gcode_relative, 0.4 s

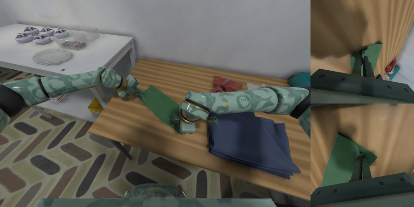R 414 -117 804, 19 1 -98, -98 5 -19, 4. L 613 84 807, 26 -60 -76, 40 -65 65, 7. Base. Head 0 52. Camera 195 0 1245, 62 0 -79, 0 -100 0

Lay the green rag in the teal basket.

T1 G91 G1 X-8.2 Y1.3 Z-6.8 A-0.4 B7.0 C2.3 S18.3
T2 G91 G1 X-2.9 Y4.7 Z4.7 A0.0 B-0.1 C-0.3 S15.9
